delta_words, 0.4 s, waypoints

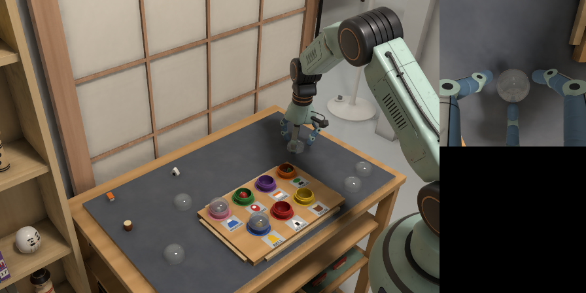R 242 825 1173, 0 100 0, -99 0 -17, 64, tips 0 -40 147, 34 20 147, -34 20 146. Base. Camera 861, 0 58 81, 100 0 0

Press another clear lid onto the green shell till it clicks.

R left 1 down 5 tipaway 0 close 2t500502500i498498500m502499500
